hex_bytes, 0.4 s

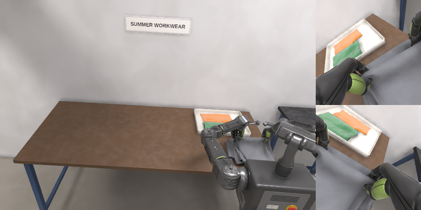R 817 1057 1293, -13 98 -16, 4 17 99, 2, tips 15 43 122, 20 62 126, 3 60 126, -13 56 120, -27 54 109. L 641 1058 1303, 12 98 -19, -5 -18 -98, 3, tips 17 -46 120, 20 -64 126, 5 -62 125, -13 -58 122, -28 -58 109. Base. Camera 1154, 2 52 85, 100 -5 0

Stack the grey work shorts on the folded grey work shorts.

7F186D84885A80B805FF17F88157FB8027E97FC8008008008008008008008008007FC7A284B7AE7F77FAFFF800800800800800800800800800800800800800800800800800800
